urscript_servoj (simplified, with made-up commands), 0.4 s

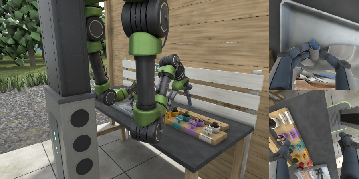R joints -26 -4 139 -23 -101 -154, 403 -109 1013, 0 1 -100, -98 20 0, 126, tips 0 -75 145, 12 74 146, -12 74 146. L joints 11 6 94 -40 -97 -97, 482 368 824, 0 0 -100, -18 98 0, 25, tips 0 21 145, 12 -22 146, -12 -20 146. Torso joints 654. Base. Camera -288 -658 1320, 58 78 -25, 80 -60 -1
right: servoj([-0.4593, -0.0632, 2.4257, -0.4077, -1.7594, -2.6844])
right: rq_move(0)
right: set_thumb([0.000, -0.075, 0.145])
right: set_index([0.012, 0.074, 0.146])
right: set_middle([-0.012, 0.074, 0.146])
left: servoj([0.1862, 0.1043, 1.6364, -0.7018, -1.6937, -1.6864])
left: rq_move(204)
left: set_thumb([0.000, 0.021, 0.145])
left: set_index([0.012, -0.022, 0.146])
left: set_middle([-0.012, -0.020, 0.146])
set_torso([0.654])
set_base([0.000, 0.000, 0.0000])

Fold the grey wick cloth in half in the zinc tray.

right: set_index([0.012, 0.074, 0.147])
left: servoj([0.1860, 0.1064, 1.6420, -0.7026, -1.6998, -1.6918])
left: rq_move(202)
left: set_thumb([0.000, 0.022, 0.145])
